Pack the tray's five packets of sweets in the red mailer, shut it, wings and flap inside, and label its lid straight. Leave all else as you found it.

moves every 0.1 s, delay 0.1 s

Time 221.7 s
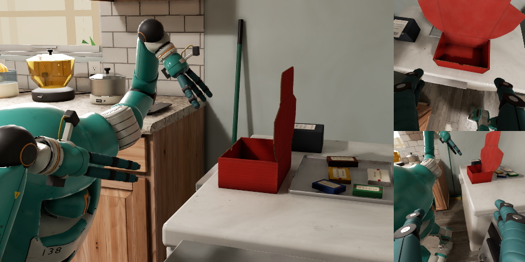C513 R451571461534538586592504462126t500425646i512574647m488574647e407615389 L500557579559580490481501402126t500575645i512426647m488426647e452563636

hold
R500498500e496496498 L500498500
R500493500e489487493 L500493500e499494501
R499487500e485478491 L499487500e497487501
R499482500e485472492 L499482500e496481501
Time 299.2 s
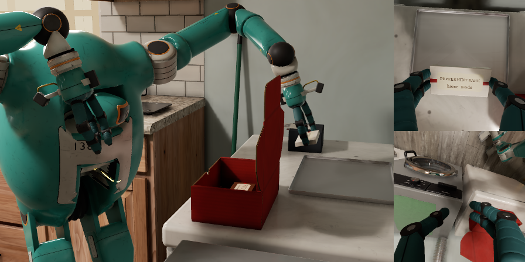C513 R449561468534594497500503600037t500472645i512527646m488527646e363518442 L569580572532595492469502405104t500562646i512441647m488441646e525501642

L453486511504500514500
L457487509505500518500
L458488503505501520500
L457489497506501519500
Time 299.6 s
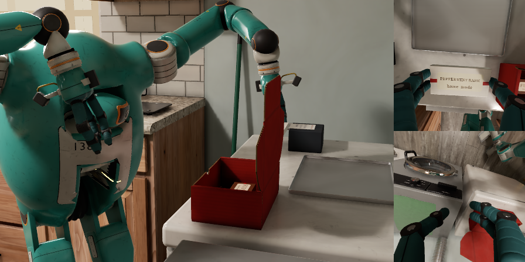C513 R449561468534594497500503600037t500472645i512527646m488527646e363518442 L550574576510599498469501405104t500562646i512441647m488441646e520499646

L456491486505500513500
L456493475504500507500
L462497463504500502500
L471501455504500499500
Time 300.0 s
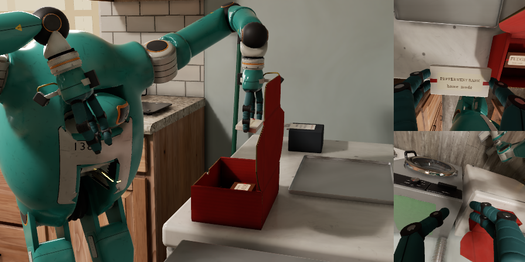C513 R449561468534594497500503600037t500472645i512527646m488527646e363518442 L532571566499600504470504405104t500562646i512441647m488441646e530502637

L480504450503500498500
L485506447501500498500e536523435
L488507447497500495500
L488507448493500491500
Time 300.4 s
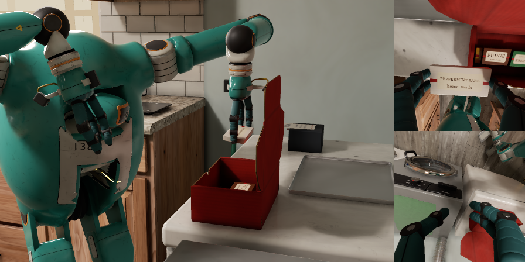C513 R450561467534594497500503600037t500472645i512527646m488527646e363518442 L525574544503600506470507405104t500562646i512441647m488441646e546512611

L488507448489501491500
L489507448488501492500
L490509449495501497500
L491512452503500503500
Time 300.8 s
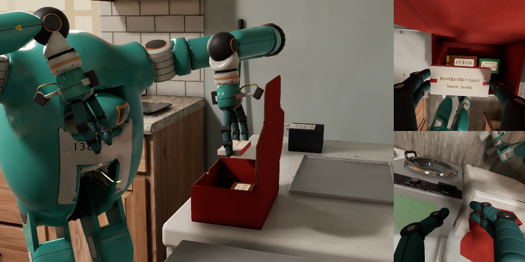C513 R449561468534594497500503600037t500472645i512527646m488527646e363518442 L520577521514599494469499405104t500562646i512441647m488441646e550519589

L494524465
L497537481501500501500e498518478
L498540494
L499534499
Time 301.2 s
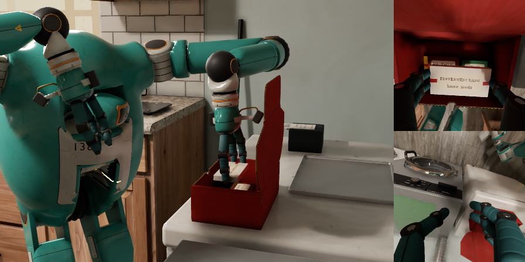C513 R450561467534594497500503600037t500472645i512527646m488527646e363518442 L518591511511599498469501405104t500562646i512441647m488441646e549527576

L500524501
L500514500
L500506500
hold
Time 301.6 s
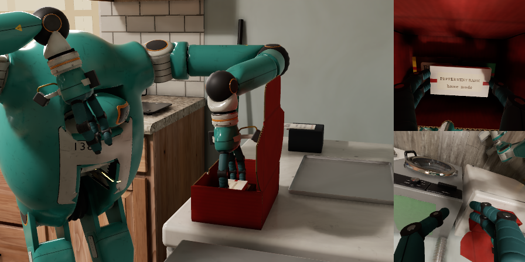C513 R450561467534594497500503600037t500472645i512527646m488527646e363518442 L518598511511599497469501405104t500562646i512441647m488441646e550531576

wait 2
L500500500t500491501i500506501m500508501
L500501500t500499500i500501500m500501500
Lt500501500i500499500m500499500
L500499500t500502500i500497500m500497500
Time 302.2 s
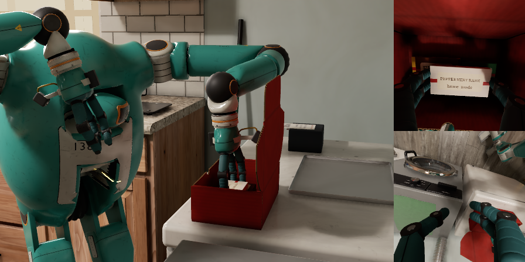C513 R450561467534594497500503600037t500472645i512527646m488527646e363518442 L518599511511599497469501405107t500564645i512440647m488440646e550531576

L500490500t500503500i500496500m500496500
L500478500t500505500i500494500m500494500
L500466500t500503500i500496500
L499459502
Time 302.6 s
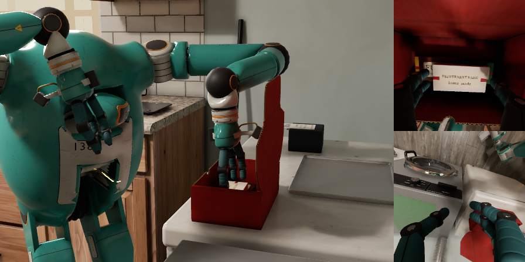C513 R450561467534594497500503600037t500472645i512527646m488527646e363518442 L518592511511599497469501405117t500568645i512434647m488435646e550527577

L498462512
L498470521
L499481520
L499491513
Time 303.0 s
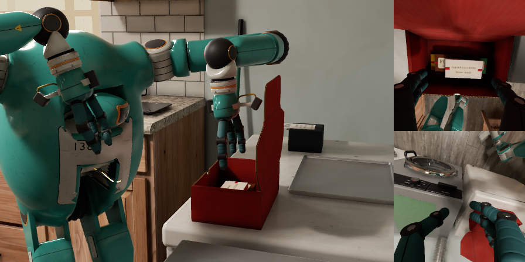C513 R449561467534594497500503600037t500472645i512527646m488527646e363518442 L518577517511599497469501405118t500569645i512433647m488433646e550520583

L499497506
hold
hold
hold
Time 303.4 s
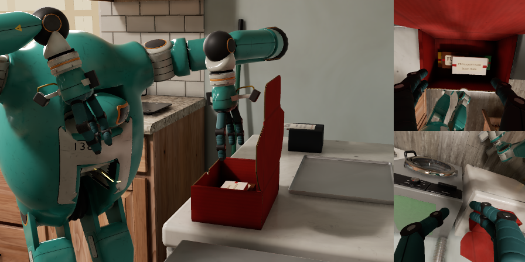C513 R449561467534594497500503600037t500472645i512527646m488527646e363518442 L517576519511599497469501405118t500569645i512433647m488433646e550519585

B500499503
B498497512
B497494525
B495491538
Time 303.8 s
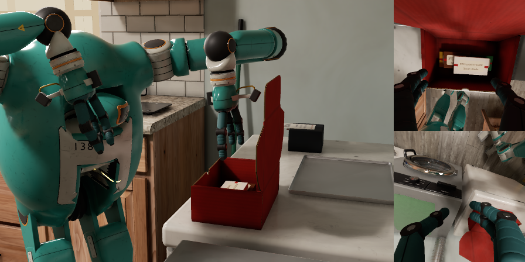C513 R452561469534594498497503600037t500472645i512527646m488527646e366518440 L518576522511599498473501404118t500569645i512433647m488433646e548519589

B494488550
B493485559
B492483567
B491482572
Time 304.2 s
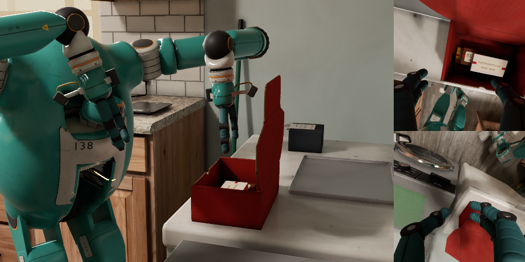C513 R461561475534594504480503598037t500472645i512527646m488527646e381518432 L517576539511599500490501401118t500569645i512433647m488433646e535519610

B491482576
B491482577
B491482575
B492482571
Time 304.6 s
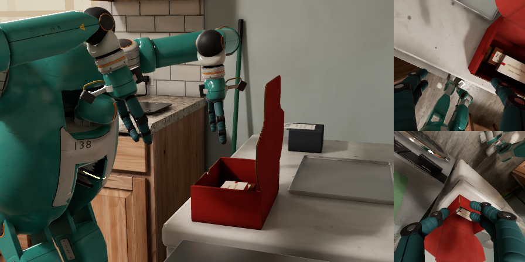C513 R472561486532594512458503591037t500472645i512527646m488527646e404518426 L512576561511599502512501401118t500569645i512433647m488433646e513519634

B493484564
B493487555
B494490544
B496492532
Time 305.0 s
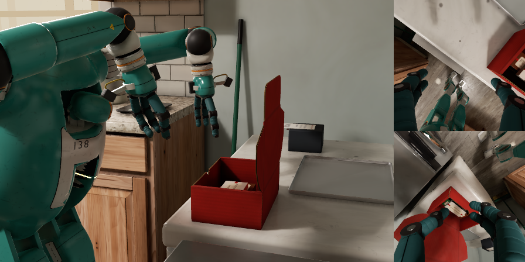C513 R478561495530594517443503582037t500472645i512527646m488527646e421518425 L504576576510599504529501404118t500569645i512433647m488433646e494519648

B498495519
hold
hold
hold
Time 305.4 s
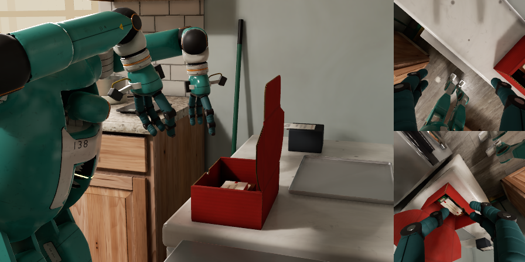C513 R479561497529594518441503580037t500472645i512527646m488527646e425518424 L503576579510599504532501405118t500569645i512433647m488433646e490519651

hold
hold
hold
hold
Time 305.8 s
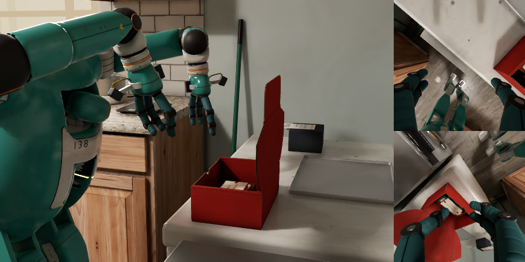C513 R479561497529594518441503580037t500472645i512527646m488527646e424518424 L503576579510599504532501405118t500569645i512433647m488433646e490519651

R508497495 L504498497500504499500t500497500m500503500
R517494489 L508495493499508498500t500488500i500509499m500511500
R529490482500500499500 L511493489498511496500t500487500i500511499m500513500
R537487477499501498500 L514491487498514494500t500490500i500511499m500513500
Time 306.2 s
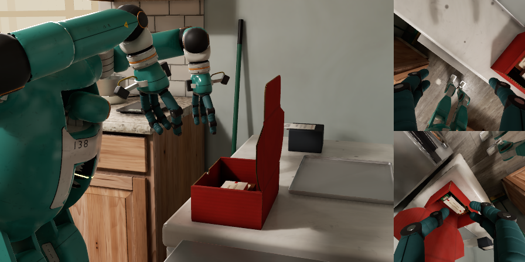C513 R486558492530594518441503580037t500472645i512527646m488527646e425518425 L506574576514599502522499403101t500559645i512441647m488442646e491519649

R540485474 L515490486497516492500t500494500i500512500m500513500
R541485474 L515491486497516491500t500496500i500513500m500513500
R543487476499500498500 L516490486498517491500t500495500i500513500m500513500
R544489480 L517489485498517492500t500494500i500513500m500513500
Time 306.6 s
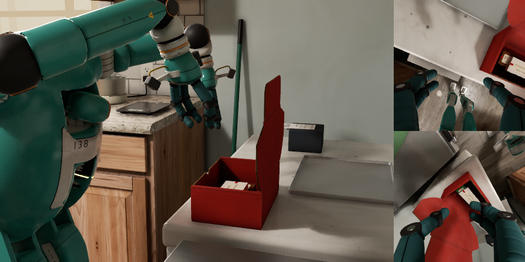C513 R504552481531593517441505581037t500472645i512527646m488527646e430518428 L513570570525597494497494400079t500553645i512455646m488457646e491519648

R543494485499501498500e521497515 L518489484498517494500t500492500i500512500m500512500
R540497491 L519489483499518495500t500491500i500510500m500505500
R529499496499501498500 L519488483500519496500t500490500i500505500m500505500
R516500498 L519488483501519497500t500490500i500504500
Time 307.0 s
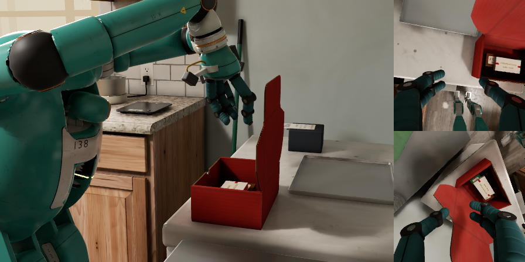C513 R520551477533593517442506581037t500472645i512527646m488527646e439518435 L521565563530594485470494405059t500543645i512467646m488466646e493519644

R507499499 L519488483501519498500t500499500i500501500m500501500
L520488483501518499500t500496500i500505500m500505500
L520488482501519499500t500497500i500501500m500501500
L519488483501519499500t500495500
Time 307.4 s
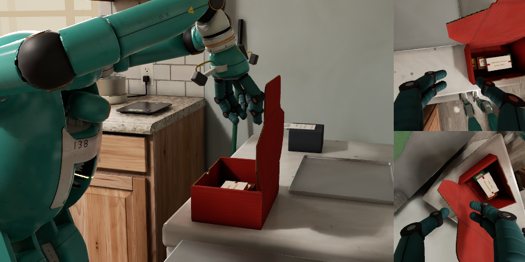C513 R522551476534593516442507581037t500472645i512527646m488527646e440518435 L530560555526594479445497417050t500537645i512470646m488470646e496519638

L519488483501519499500t500495500
L519488483500519499500t500495500i500503500m500503500
L519488483500519498500t500498500i500499500m500499500
L519489484499518497500t500499500i500499500m500499500
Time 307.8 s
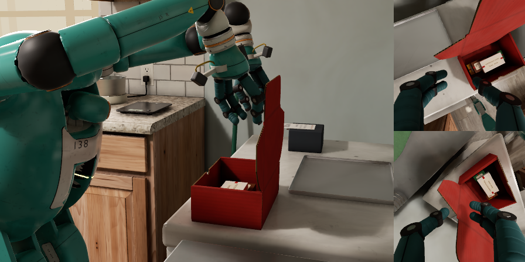C513 R522551476534593516442507581037t500472645i512527646m488527646e440518435 L538555548521594473424498435044t500532645i512471646m488471646e499518630

L518489485499517497500
L515491487499515497500
L511493490499511497500
L506497495499506498500
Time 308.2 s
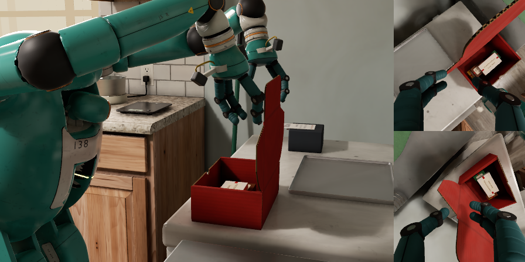C513 R522551476534593516442507581037t500472645i512527646m488527646e440518435 L545551542518593468411501453046t500532645i512469646m488469646e500518624

L503498498
hold
L500500500
hold
R502501500 L501501499
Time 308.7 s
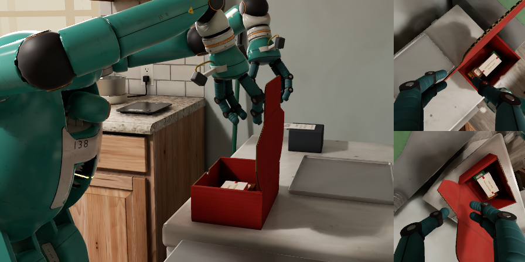C513 R522551476534593516442507581037t500472645i512527646m488527646e440518435 L545550541518593467411501455046t500532645i512469646m488469646e500518623

R510505501 L507505493
R519511502 L513510486
R518521501 L513520486
R512527500500501500500 L508527492500499500500
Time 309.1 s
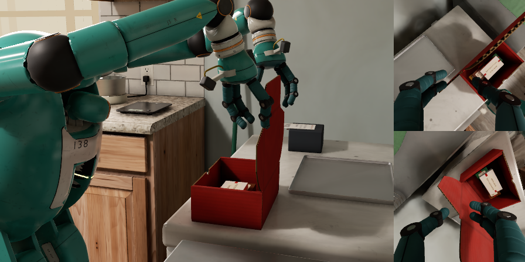C513 R528556477534593516442507581037t500472645i512527646m488527646e444520439 L549555537518593467411501455046t500532645i512469646m488469646e501520618

R504522501502506501500 L503522497499494502500
R501511503505512501500 L500512498498490503500
R499504503506516502500 L499504498497487504500
R499502503507517503500 L498503498497485505500
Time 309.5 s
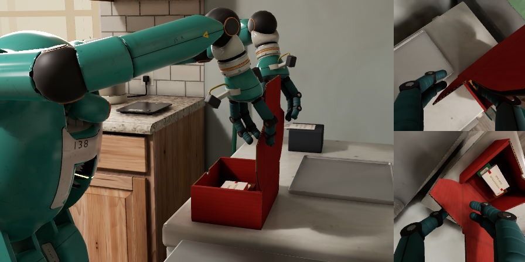C513 R529562478534593516455501590037t500472645i512527646m488527646e444524439 L550561536518593467417496444046t500532645i512469646m488469646e502523617

R500501503507518503500 L499501498497484506500
R499501503507518503500e499497500 L499501499497484506500e500497500
R498500503507518502500 L498500500496483505500
R497498503507519501500 L496499502496482505500
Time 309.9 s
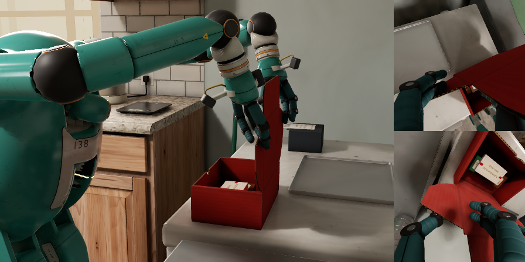C513 R529562479534592516481490598038t500472645i512527646m488527646e444523438 L550562535519592467434487426046t500532645i512469646m488468646e502523618

R496499503507519501500 L495499502496482505500
R496498503507519501500 L495498502496482505500m500501500
R496498504507518501500m500499500 L495498502495481505500m500502500
R496498504507518501500 L495498501495481505500
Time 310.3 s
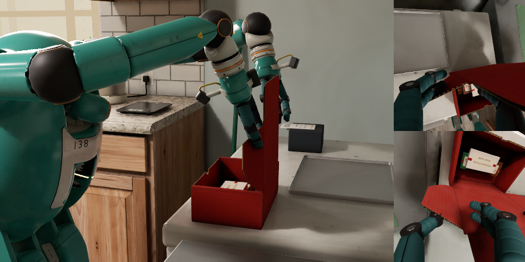C513 R527562480537592515508480598039t500472645i512527646m488528647e443524437 L548561536521592466457478412047t500532646i512469646m488468647e501523621

R497498505507518501500m500498500 L494498500495481506500m500502500
R497498506507517500500t500500501 L494498499494481506500m500502500
R498499507507517500500 L494498499494481506500
R498499507507517501500 L494498498495481506500
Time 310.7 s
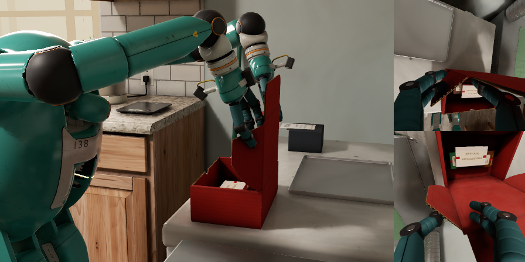C513 R526561483540591514532472590039t500470646i512527646m488526647e442524436 L545561536523591465484468407045t500531645i512469646m488469647e501523623

R499499509507516502500t500503499e502497502 L493498495495481506500
R500499511507515502500t500503499 L492498491495482506500
R501499514506512502500m500503501 L491498486496486506500
R502499517504508501500t500504499m500504501 L491499483497490504500t500503500
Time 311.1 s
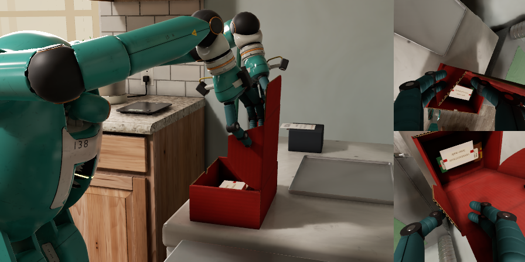C513 R526561487540591514551465578038t500470646i512527646m488523646e444523438 L542560533524591465510462408044t500530645i512469646m488468647e501523621

R503499516m500505501 L493500483t500503501
R503499512 L495500487500498501500t500504501m500504499
R499498500t500505499 L498498498
R494495489m500500499 L500496510
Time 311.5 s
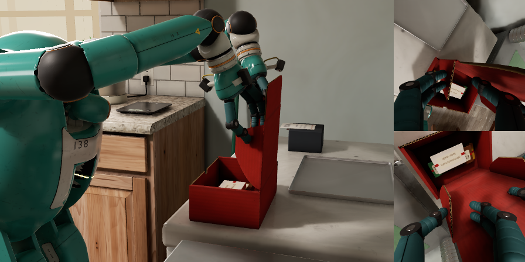C513 R527560490540591514554464576040t500471646i512527646m488528647e446523440 L540560528524591465516461409047t500533646i512469646m488468647e502522617

R489486483m500499500 L501488519t500501500m500504499
R486476485500500500500 L500480522t500499499
R488471492501505501500 L500475524500500502500
R493472499502511502500t500501500 L503478526500500506500
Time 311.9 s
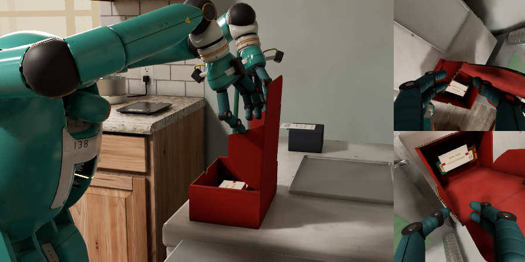C513 R522551485541590514556464574035t500474645i512527646m488527647e441519436 L540552537523591465516461409046t500533645i512469646m488471646e500519625

R498477504503515502500t500498500 L514486525500500509500t500499500m500500501
R501482507504517502500e506485509 L525497520501501511500m500498500
R502484507504518502500 L530503507501501510500m500498500
R502484508503518502500 L530504495500500507500m500498500
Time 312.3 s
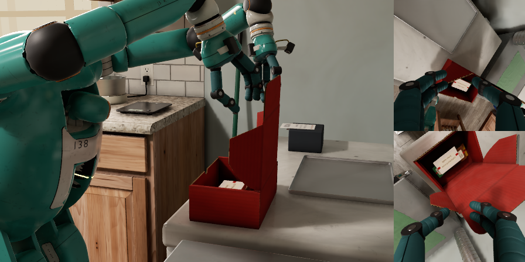C513 R521542487540591509573462556037t500473645i512527646m488527647e443513439 L549549545510593465521464409045t500532645i512469646m488470646e501518622

R501484508503518502500 L522504492
R501484508503518502500 L512503495500500501500
R501484509504518501500 L505501498
R502484509504518501500
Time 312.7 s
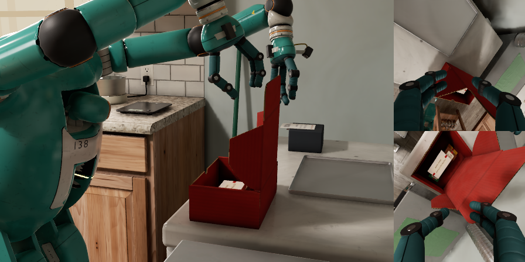C513 R522536490539592502587463533037t500473645i512527646m488527647e447508445 L555550543506593465522465409046t500532645i512469646m488469646e502518614

R502485508503518502500
R503486509503517502500
R508487510503518501500
R513490511503518501500
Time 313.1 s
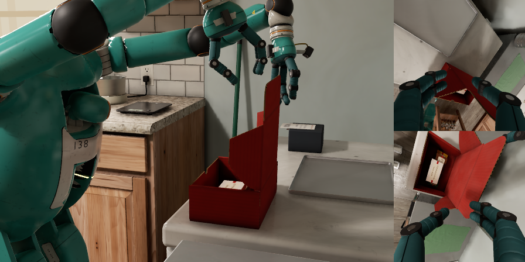C513 R524529494536593497593464507037t500473645i512527646m488527647e451503453 L555550543507593465522465409046t500532645i512469646m488469646e502518614

R519494512503518500500
R523497513503517499500
R524498513503516499500
R521498511502514499500
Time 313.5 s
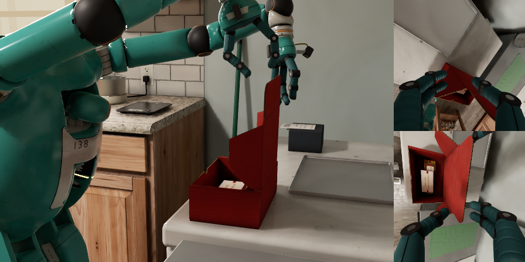C513 R533528499534594492592465481037t500472645i512527646m488527647e457501466 L555550543507594465522465409046t500532645i512469646m488469646e502518614

R514499508501510499500 L500500500
R508500504500505499500
R503500501500502500500
R501500500
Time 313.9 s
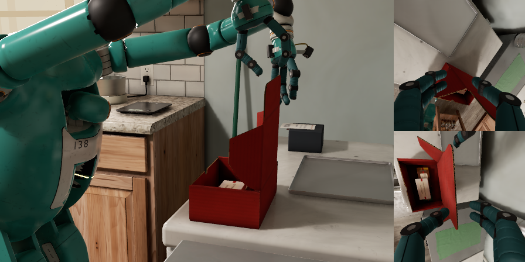C513 R537528501533594489589466471037t500472645i512527646m488527647e459500473 L555550543507593465522465409046t500532645i512469646m488469646e502518614

hold
R500500500500500499500
hold
hold
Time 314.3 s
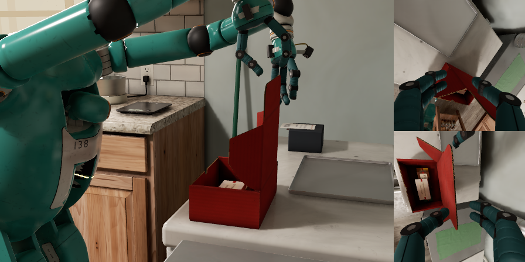C513 R537528501533594489589465471037t500472645i512527646m488527647e459500473 L555550543507593465522465409046t500532645i512469646m488469646e502518614

R500508501500500498500t500503501i500497501m500495500e498501493
R500517501499500496500t500504501i500496501
R500523501498500494500t500505500i500495500m500494500
R500524501498500493500t500506500i500494500m500494500
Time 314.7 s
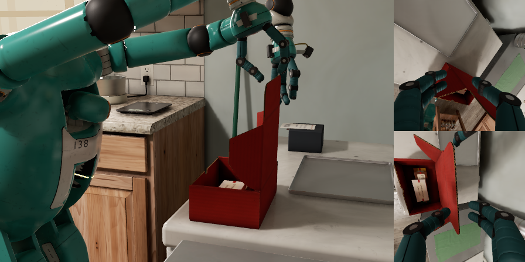C513 R537534502538592488587460472030t500476646i512524647m488522647e459503468 L555550543507593465522464409046t500532645i512469646m488469646e502518614

R500519502499499495500t500506500i500494500m500494500
R500512501499499497500t500506500i500494500m500494500
R500506501t500506500i500494500m500494500
Rt500506500i500494500m500494500
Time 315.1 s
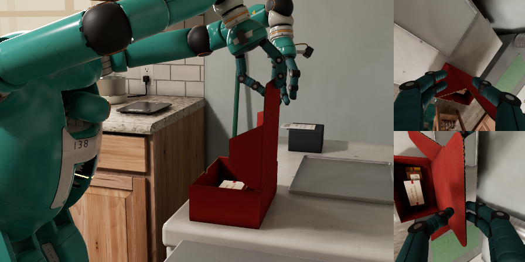C513 R537540502543589486585454473016t500483646i512517647m488516647e458507464 L555550543507593465522465409046t500532645i512469646m488469646e502518614

Rt500506500i500494500m500494500
Rt500506500i500494500m500494500
Rt500506500i500494500m500494500
Rt500506500i500494500m500494500
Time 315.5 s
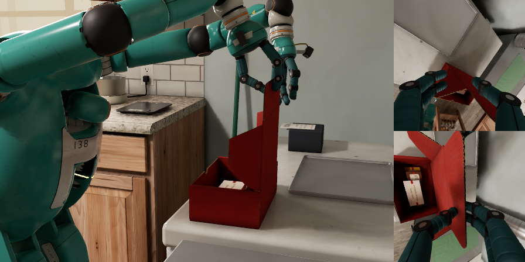C513 R537540502543589486585455473003t500490646i512510647m488510647e458507464 L555550543507593465522465409046t500532645i512469646m488469646e502518614

Rt500501499i500494499m500499499
R500500500500500499500t500507496i500494497m500494497
R498501500499500496500t500514493i500490495m500489495
R496501501498500493500t500519490i500488493m500486493
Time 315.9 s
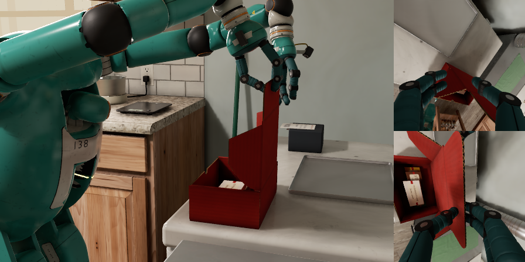C513 R537540502545588486584452473000t500491645i512508647m488508647e458507463 L555550543507593465522465409046t500532645i512469646m488469646e502518614

R493501502496500488500
R491501503495500484500i500487494
R490501504495500483500t500516492m500486494
R489502504495500482500e492501486
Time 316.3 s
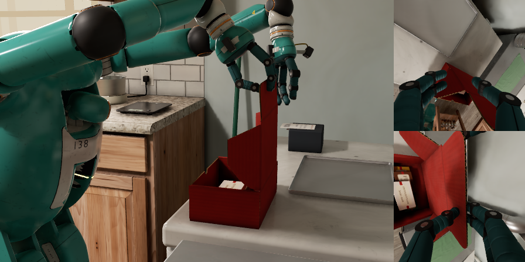C513 R534540503562576480572435477000t500492645i512509647m488508647e455508457 L555550543507593465522464409046t500532645i512469646m488469646e502518614

R489503504495500482500e493502488
R489504504495500482500e496504491
R489505504494500482500
R489506504494500482500i500485493m500484492
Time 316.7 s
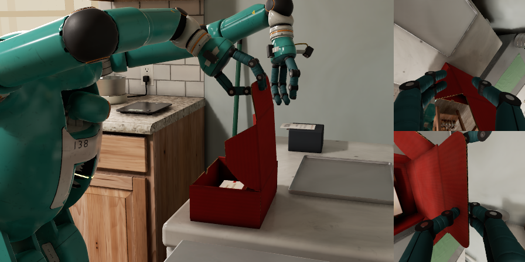C513 R530541505580555474552416483000t500493645i512510647m488509648e453510453 L555551543506594465523465409046t500532645i512469646m488469646e502518614

R489506504495500481500
R489508504495499482500
R489511504496499485500
R490515503497500490500t500514493i500484492m500483492
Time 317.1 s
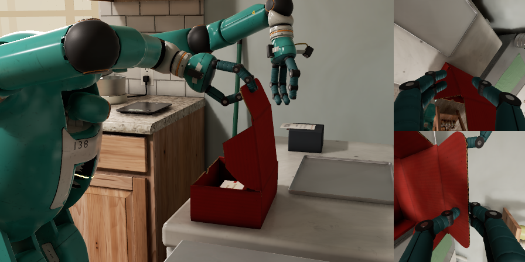C513 R525544506591531472530405490000t500493644i512510648m488510648e454515452 L555550543507593465522464409046t500532645i512469646m488469646e502518614

R493523503499500497500e504512504
R495529502500500503500e504512503
R499529501t500508497i500481491m500480490e503513502
R502525499500500502500e503514502
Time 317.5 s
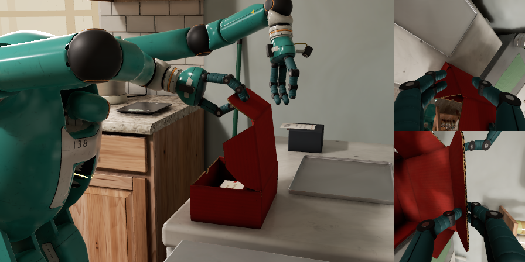C513 R522552507591529471528404491000t500495644i512510647m488510647e455520453 L555551543506594465522465409046t500532645i512469646m488469646e502518614

R503512499
R501508500t500512494i500485493m500483492
hold
hold
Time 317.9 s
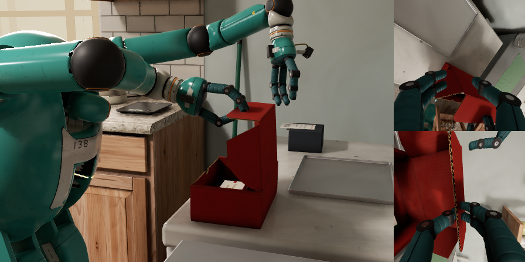C513 R522555507591528471527404491000t500493645i512508646m488509647e456521453 L555550543507593465522465409046t500532645i512469646m488469646e502518614

R499503501t500510495i500489495m500487495
R497504501500500502500t500503499i500496499m500496499
R496505501501500503500t500499500i500501500m500501500
R496507501t500498500i500502500m500502500
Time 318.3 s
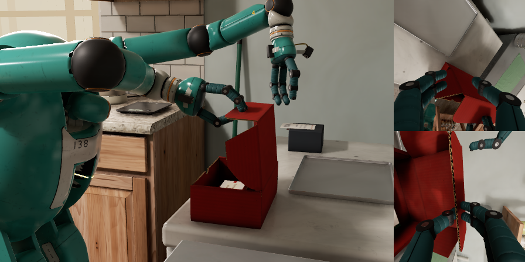C513 R521555508591530472528404490001t500493645i512510647m488511647e456522453 L555550543507593465522465409046t500532645i512469646m488469646e502518614

R496508501500500504500t500497499i500503499m500502499
R497509501500500505500t500495500i500503499m500503499
R497509501501501506500t500487501i500510499m500510499
R497511501502501508500t500483501i500516499m500516499
